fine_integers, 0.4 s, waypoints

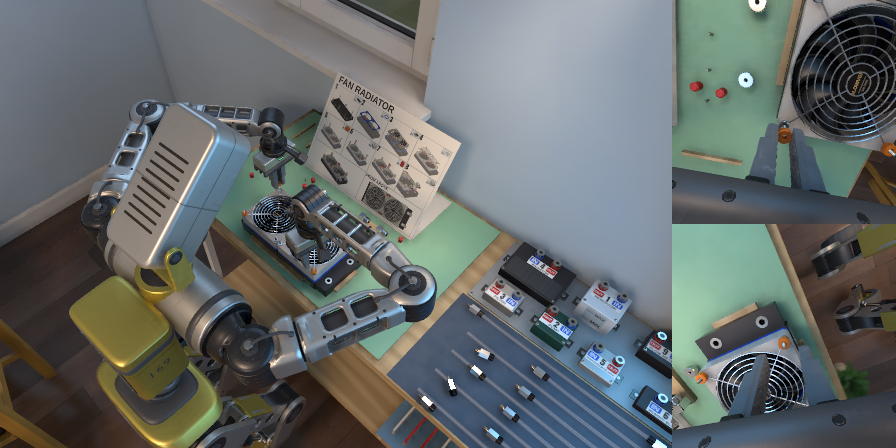R 348 -73 913, 0 0 -100, -97 25 0, 31. L 485 188 887, 0 0 -100, -100 4 0, 14. Base. Camera -138 -571 1938, 46 41 -79, 66 -75 0
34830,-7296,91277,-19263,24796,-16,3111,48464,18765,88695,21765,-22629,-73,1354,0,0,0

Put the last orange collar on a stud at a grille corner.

34817,-7299,91244,-19263,24796,-14,3111,48447,18733,87100,21763,-22634,-59,0,-1,-2,0
